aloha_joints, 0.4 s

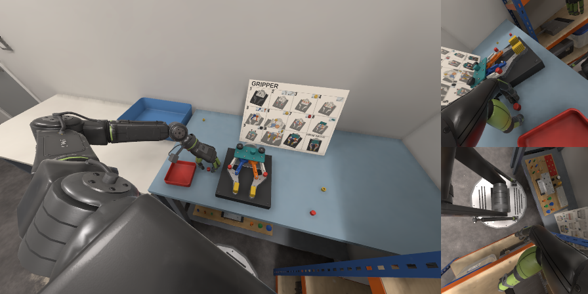R joints -63 8 -1 140 0 -80 -43, 0 -251 756, -43 -49 -76, 48 59 -65, 96, tips 15 -12 123, 21 106 124, 4 106 125, -13 107 122, -28 104 102. L joints 35 80 -60 113 101 -42 -49, 355 287 865, 0 -1 -100, -40 92 -1, 31, tips 15 -23 124, 24 -69 125, 6 -70 125, -10 -41 62, -22 -40 56. Torso joints 459. Base. Head 33 49. Camera 84 44 1425, 55 36 -76, 55 -84 0
[0.605, 1.388, -1.054, 1.975, 1.755, -0.729, -0.861, 0.32, 0.015, -0.023, 0.124, 0.024, -0.069, 0.125, 0.006, -0.070, 0.125, -0.010, -0.041, 0.062, -0.022, -0.040, 0.056, -1.105, 0.133, -0.025, 2.448, 0.008, -1.400, -0.747, 1.00, 0.015, -0.012, 0.123, 0.021, 0.106, 0.124, 0.004, 0.106, 0.125, -0.013, 0.107, 0.122, -0.028, 0.104, 0.102, 0.459, 0.000, 0.000, 0.000, 0.578, 0.857]

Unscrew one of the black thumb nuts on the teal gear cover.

[0.649, 1.435, -1.014, 2.043, 1.747, -0.765, -0.747, 0.30, 0.015, -0.025, 0.124, 0.024, -0.069, 0.125, 0.006, -0.069, 0.125, -0.010, -0.041, 0.065, -0.021, -0.039, 0.059, -1.105, 0.134, -0.024, 2.447, 0.010, -1.399, -0.747, 1.00, 0.015, -0.012, 0.123, 0.021, 0.106, 0.124, 0.004, 0.106, 0.125, -0.013, 0.107, 0.122, -0.028, 0.104, 0.102, 0.459, 0.000, 0.000, 0.000, 0.577, 0.856]
